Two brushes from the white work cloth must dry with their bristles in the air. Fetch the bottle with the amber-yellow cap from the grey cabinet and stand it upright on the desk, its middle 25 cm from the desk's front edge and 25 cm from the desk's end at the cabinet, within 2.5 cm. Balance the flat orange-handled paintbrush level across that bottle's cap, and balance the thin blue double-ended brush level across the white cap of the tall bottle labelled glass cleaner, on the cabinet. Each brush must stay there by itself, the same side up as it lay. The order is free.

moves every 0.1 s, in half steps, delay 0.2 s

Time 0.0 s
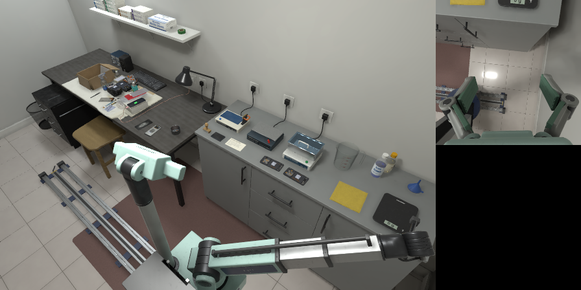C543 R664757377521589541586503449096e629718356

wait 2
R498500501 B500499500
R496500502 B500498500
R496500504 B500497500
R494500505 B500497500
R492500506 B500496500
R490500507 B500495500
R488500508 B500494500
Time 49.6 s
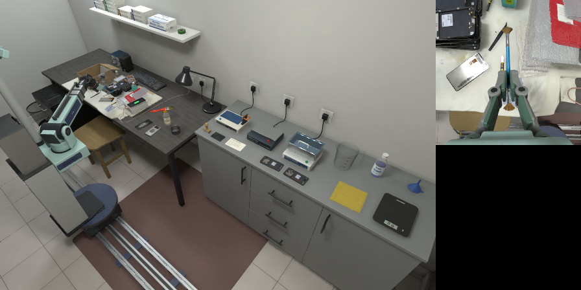C543 R252813750534582546579501439005e229771700

R619428462499512498500
R619428462499512498500
R619428462500512500500
R619426462500514500500
R620426463501514497500
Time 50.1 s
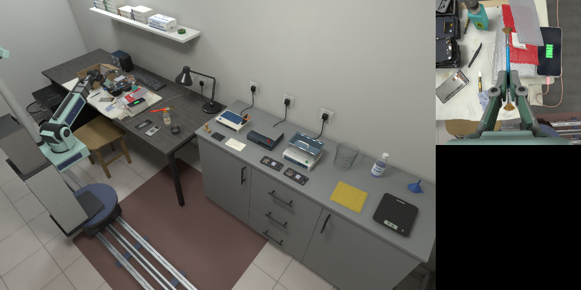C543 R275798742538582543575500433005e246759695

R617428462499512498500
R614432464501512497500
R606436466500512500500
R591444471500510500500
R574456477500508500500
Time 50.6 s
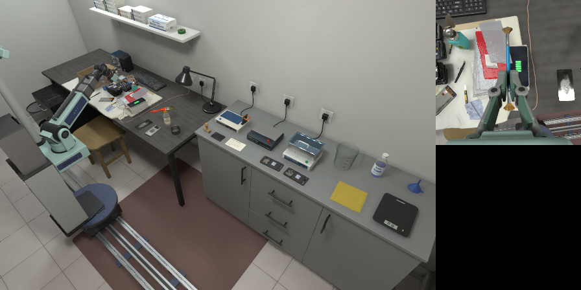C543 R298784735541582540569500427005e263747691

R548472485
R525486492
hold
hold
hold
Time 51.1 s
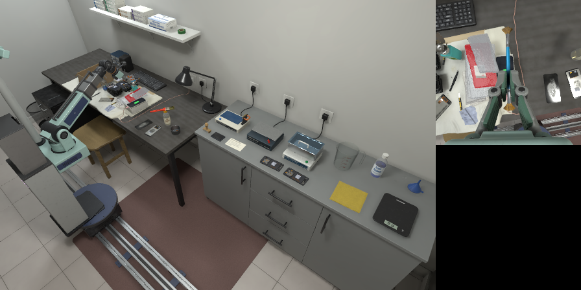C543 R309778731543582538566501425005e274740690

hold
B500498500
B500495500
B500491500
B500488500
B500484500
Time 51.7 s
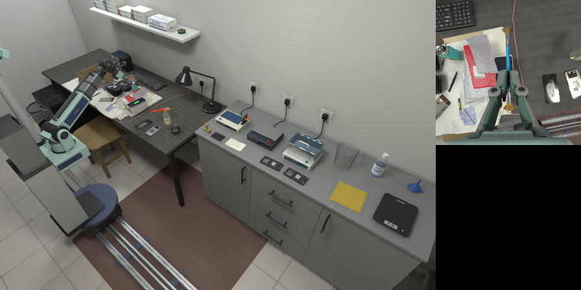C543 R311777731543582538566500425005e275740689

B500480500
B500476499
B500473499
B500470500
B500467500
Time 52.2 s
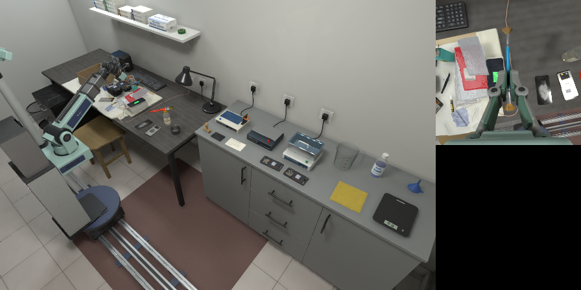C543 R319777724543582538566500424005e282740683

B500463500
B500460499
B500456499
B500454499
B500451500
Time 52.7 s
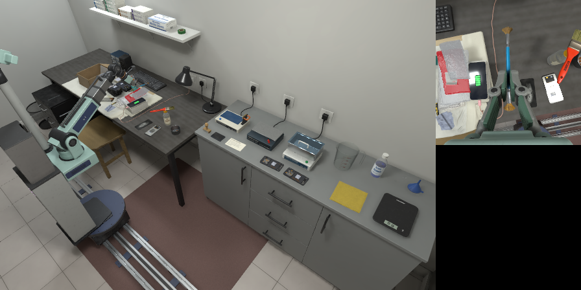C543 R334777712543582538565500424005e296740672

B500448500
B500445499
B500443499
B500440499
B500438500
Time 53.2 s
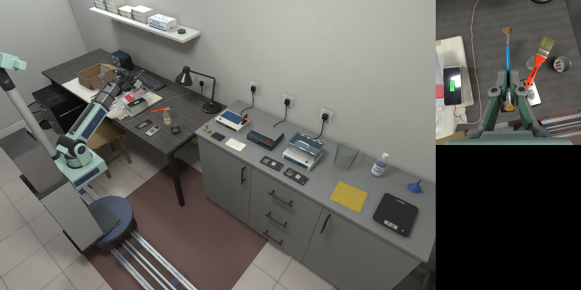C543 R355777694543582538565500424005e317740654

B500436499
B501434499
B501432499
B500430499
B500428499
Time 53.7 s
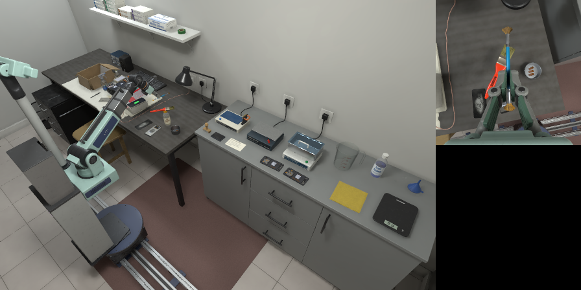C543 R382777672543582537565500424005e344740633

B501427499
B501426500
B500425500
B500424499
B501423499
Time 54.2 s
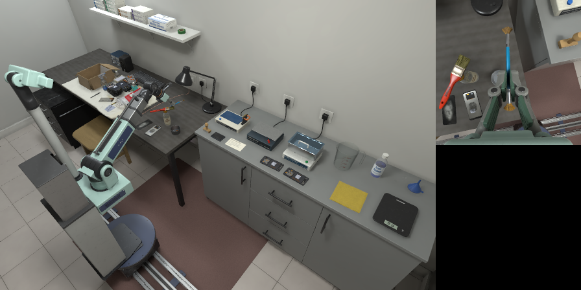C543 R412778648543582537565500424005e374740609

B501422499
B501422499
B501422499
B501422499
B501422499
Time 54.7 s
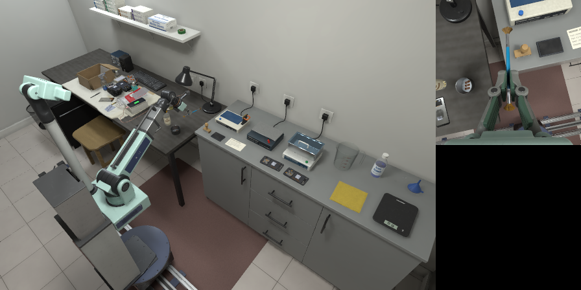C543 R445777621543582537565501424005e406740582

B501422499
B501423499
B501424499
R500500500 B501425499
B501425499
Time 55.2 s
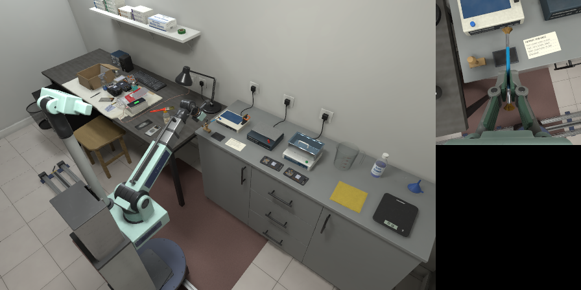C543 R478777594543582537564501423005e438740556

B501426499
B502428499
B502429499
B501431499
B501433500
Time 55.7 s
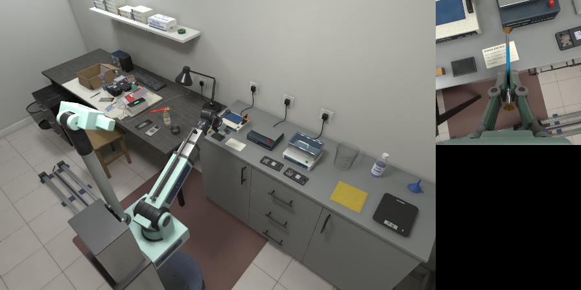C543 R506777571544582537564501423005e470740530

B501435500
B501437499
B502439499
B502441499
B501444499
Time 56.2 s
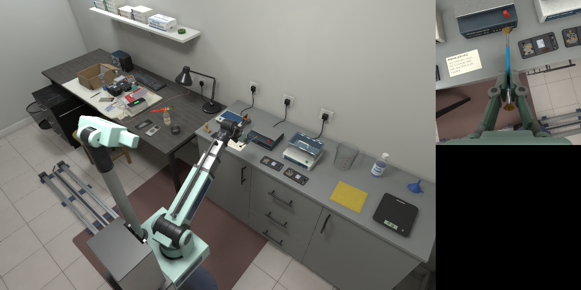C543 R536777546544582537564501423005e497740508

B501446499
B501449500
B501452500
B501456500
B501458499
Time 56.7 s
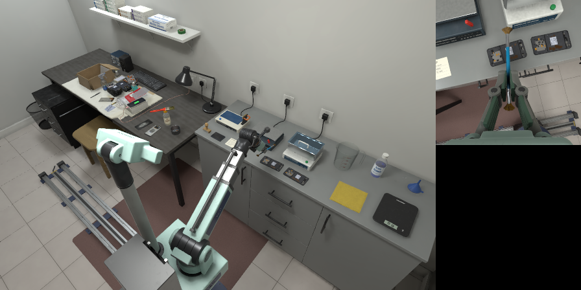C543 R557778530544582537564501423005e520740489

B501461499
B501465499
B501468500
B501471500
B501475500
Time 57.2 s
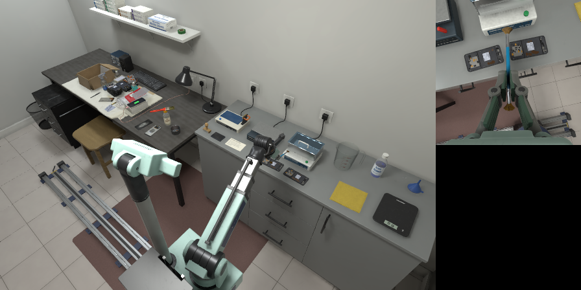C543 R575777515544582537564501423005e538740475

B500479500
B500482500
B501485500
B501489500
B500493500
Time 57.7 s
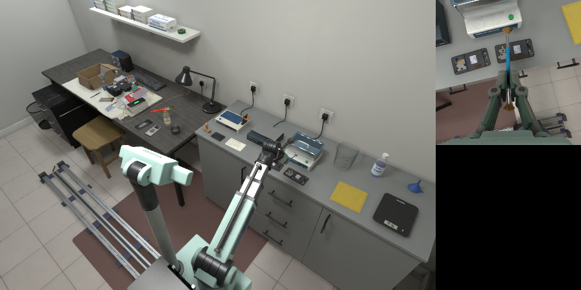C543 R585777507544582537564501423005e547740467

hold
hold
hold
R530498505500504500500
R559494509500506500500
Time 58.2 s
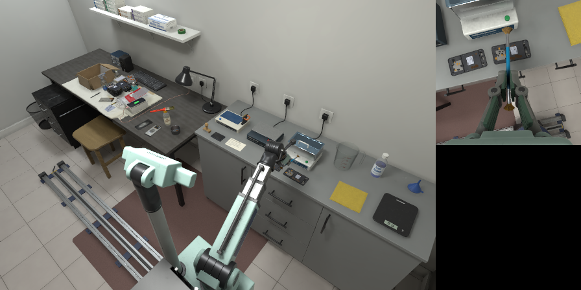C543 R587777506544582537564500423005e550740465

R597492517500510500500
R619490521500512500500
R634488522500514500500
R641486523499516498500
R645486523499516498500
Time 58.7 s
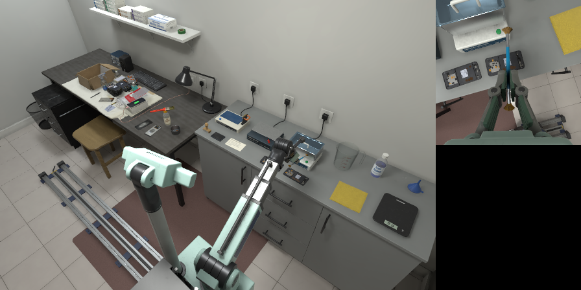C543 R601776508545582534559501420005e560739468

R646486525499516498500
R648486524500516500500
R646486525500516500500
R646486525500516500500
R646486525501516497500
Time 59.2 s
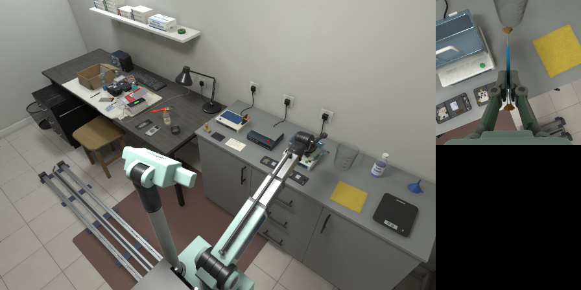C543 R629774513549582529551500414005e584735477

R646486525501514497500
R646486525501514497500
R646486525500514500500
R646488525500512500500
R646488525500510500500
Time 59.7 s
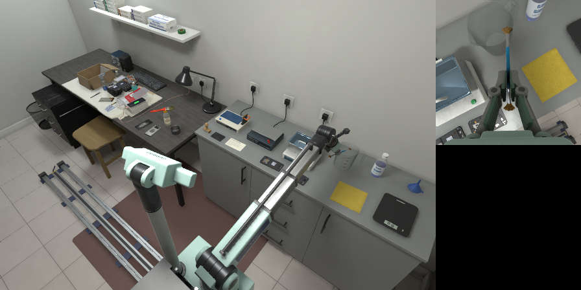C543 R658771518552582524542500409005e609732486

R646490525499508498500
R646490525
R646490525
R641492523
R631492521
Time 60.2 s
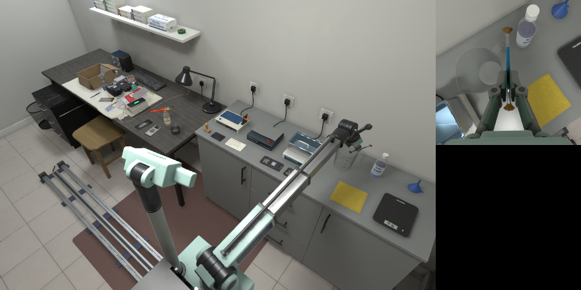C543 R686769523553582520536500407005e635729494

R611494518
R590494516
R557496510
hold
hold
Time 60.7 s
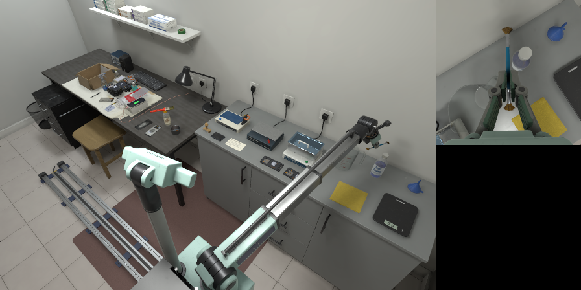C543 R709767526554582520536499407005e659728500

hold
hold
R515508490
R528516481
R542528469501502502500
R546536467
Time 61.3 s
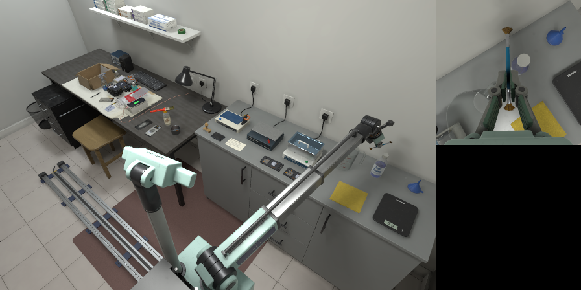C543 R712768526554582520536499407005e662728500

R541542470
R531544477
R516540487
R506532495
R501522497
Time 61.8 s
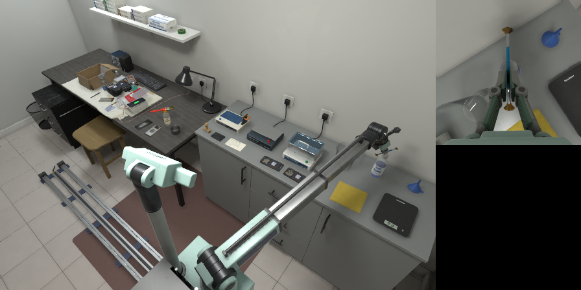C543 R720775521553582520535500406005e670733495

hold
hold
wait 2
R500500500500500500539
hold
hold
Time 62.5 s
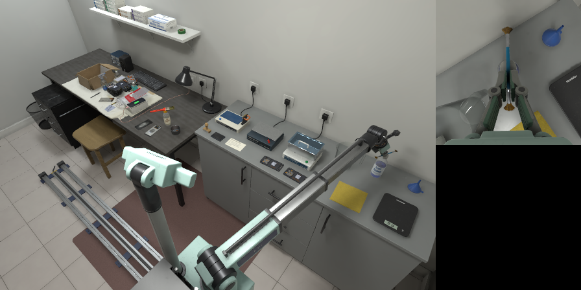C543 R720778520553582520535500406005e670737494

hold
hold
hold
hold
hold
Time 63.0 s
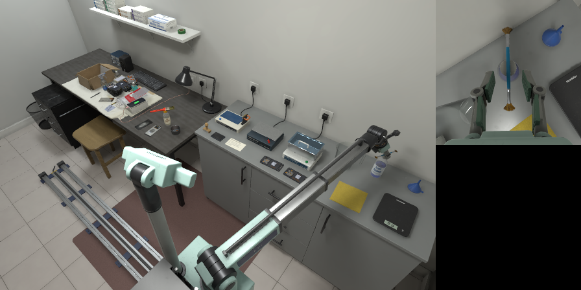C543 R720778520553582520535500406045e670737494

R496478497
R488454495
R468426487
R444412480
R423408470
R410414466
R415426468
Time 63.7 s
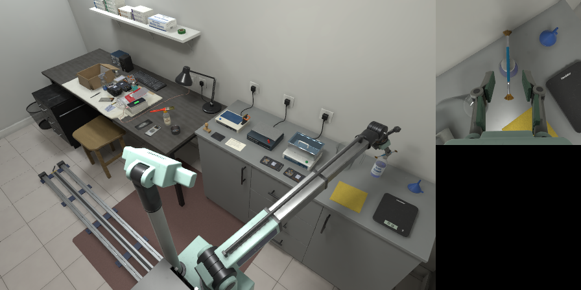C543 R717769519553582520535500406045e667729493

R430442474
R455464483
R477482490
R491492496
hold
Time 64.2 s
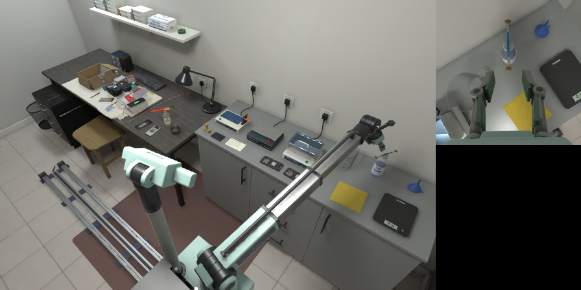C543 R702756513554582520535500406045e653717487

hold
hold
hold
hold
hold
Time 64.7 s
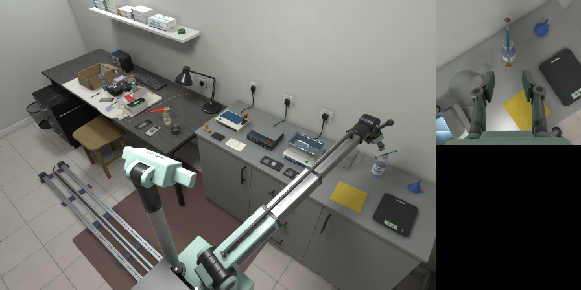C543 R701755513553582520535500406045e651716487

hold
hold
hold
hold
hold
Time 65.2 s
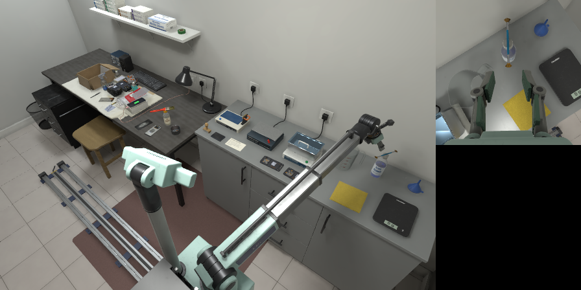C543 R701755513553582520535500406045e651716487

done
